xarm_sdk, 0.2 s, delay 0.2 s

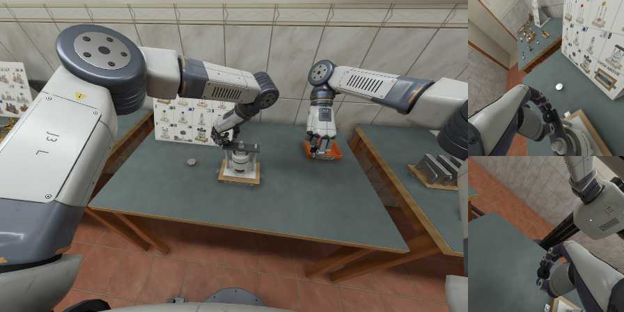R 528 -245 192, 0 -1 -100, -100 5 0, 22, tips 15 27 124, 24 63 125, 7 64 125, -10 43 56, -22 42 51. L 572 56 178, 1 0 -100, -6 -100 0, 26, tips 15 -26 125, 24 -67 126, 7 -67 126, -10 -40 66, -22 -40 59. Base. Head 3 45. Camera 131 4 542, 71 4 -70, 6 -100 0
right.set_servo_cartesian([528.0, -245.5, 192.1, 179.7, -0.4, -92.9])
right.set_gripper_position(193)
right.move_thumb(15.3, 26.6, 124.4)
right.move_index(23.7, 63.4, 125.2)
right.move_middle(6.6, 63.5, 125.2)
right.move_ring(-9.9, 43.1, 55.9)
right.move_little(-22.0, 42.1, 50.8)
left.set_servo_cartesian([572.4, 56.2, 177.9, -179.9, -0.4, -3.2])
left.set_gripper_position(228)
left.move_thumb(15.4, -26.2, 124.6)
left.move_index(24.0, -66.9, 125.8)
left.move_middle(6.5, -67.0, 125.8)
left.move_ring(-10.0, -40.5, 65.7)
left.move_little(-21.9, -39.6, 59.3)
base.move(0.0, 0.0, 0.0)
head.move(3.2, 44.8)

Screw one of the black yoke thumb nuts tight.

right.set_servo_cartesian([528.2, -245.3, 192.2, 179.7, -0.4, -92.9])
right.set_gripper_position(61)
right.move_thumb(15.2, 34.7, 122.5)
right.move_index(23.1, 59.3, 123.9)
right.move_middle(6.1, 58.8, 123.1)
right.move_ring(-10.0, 43.3, 55.8)
right.move_little(-21.7, 42.1, 50.7)
left.set_servo_cartesian([571.6, 55.9, 177.9, -179.8, 0.0, 12.1])
left.set_gripper_position(72)
left.move_thumb(14.8, -30.5, 123.8)
left.move_index(23.3, -62.0, 125.1)
left.move_middle(6.6, -62.9, 125.2)
left.move_ring(-10.0, -40.6, 65.7)
left.move_little(-21.7, -39.5, 59.3)
head.move(3.1, 44.7)
